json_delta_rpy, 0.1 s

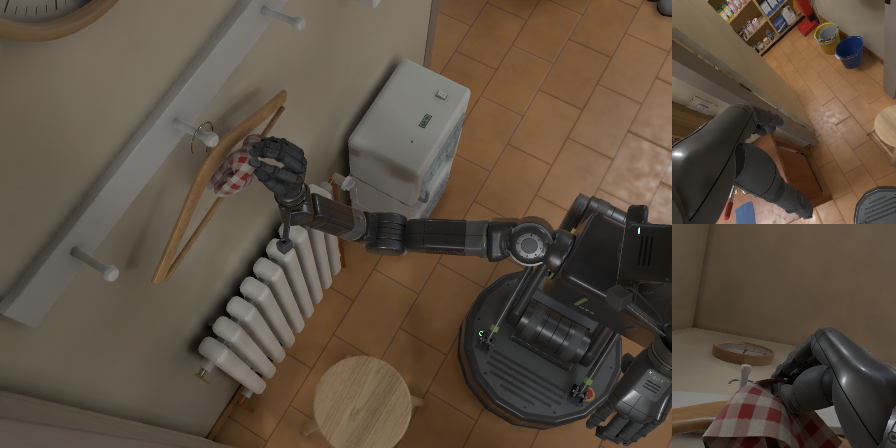R 328 -706 1446, 26 -59 77, -32 70 64, 0, tips 16 37 124, 21 49 125, 3 46 125, -13 47 122, -28 49 109. L 359 -27 1393, -9 0 -100, -100 0 9, 96, tips 15 12 123, 21 -106 124, 4 -106 125, -13 -107 122, -28 -104 102. Camera 661 -285 2447, -28 -22 -93, -52 85 -5

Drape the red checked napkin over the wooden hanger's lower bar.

{"right": {"position": {"x": 0.5, "y": -0.6, "z": -1.5}, "rotation": {"roll": 0.1, "pitch": 0.0, "yaw": 0.5}}}
